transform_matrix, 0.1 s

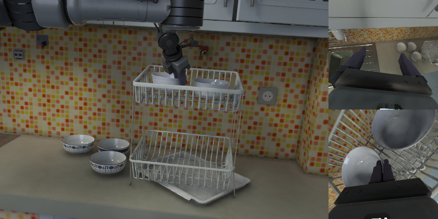R 519 -575 416, 56 -26 -79, -67 -70 -25, 8. L 470 332 624, 72 -23 -65, -30 -95 1, 94. Camera -681 -630 601, 97 9 -24, 11 -99 6
right matrix: 0.484 -0.669 0.564 0.519 -0.667 -0.699 -0.256 -0.575 0.566 -0.252 -0.785 0.416; gripper: 0.008
left matrix: 0.621 -0.298 0.725 0.470 -0.189 -0.955 -0.231 0.332 0.760 0.006 -0.649 0.624; gripper: 0.094

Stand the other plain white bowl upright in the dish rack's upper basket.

right matrix: 0.483 -0.667 0.567 0.519 -0.669 -0.699 -0.252 -0.574 0.564 -0.258 -0.784 0.406; gripper: 0.000
left matrix: 0.621 -0.298 0.725 0.471 -0.189 -0.955 -0.231 0.332 0.761 0.006 -0.649 0.624
